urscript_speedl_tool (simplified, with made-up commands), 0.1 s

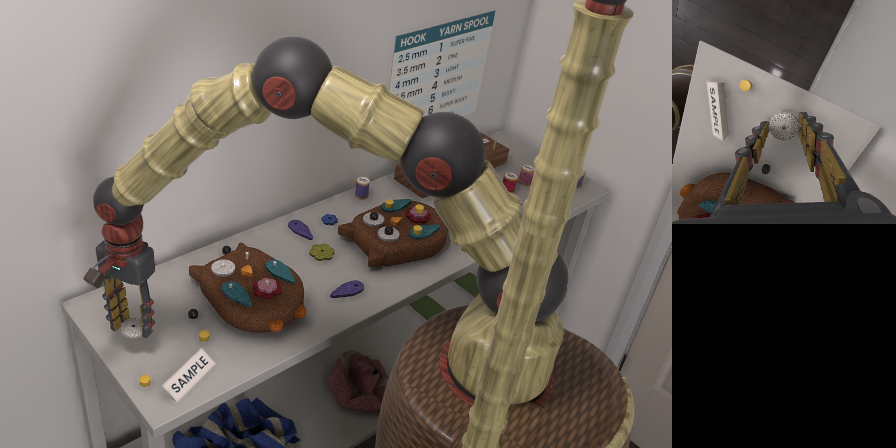R -309 1015 1041, 0 100 0, -91 0 41, 49. Base. Camera 1085, 4 59 81, 100 -7 0

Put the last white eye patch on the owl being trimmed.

speedl(in_tool([-0.185, -0.058, -0.135, 0.00, 0.00, 0.00]), a=5)
rq_move(162)
set_base([0.000, 0.000, 0.00])
